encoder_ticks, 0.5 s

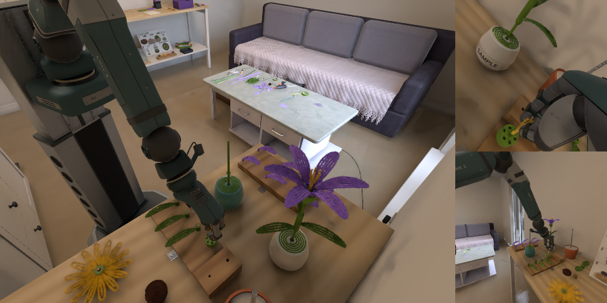R joints 17 50 100 -8 0, 645 -162 934, 1 0 -100, 96 -29 1, 1, tips 12 40 123, 20 56 125, 4 55 124. Torso joints 757. Base. Camera 823 -403 1443, -35 66 -66, 88 47 -1
2240,2616,3189,1961,2051,1,12,40,123,20,56,125,4,55,124,757,0,0,2048

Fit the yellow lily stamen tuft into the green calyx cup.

2242,2615,3190,1966,2049,0,16,50,119,23,50,123,6,52,123,757,0,0,2048
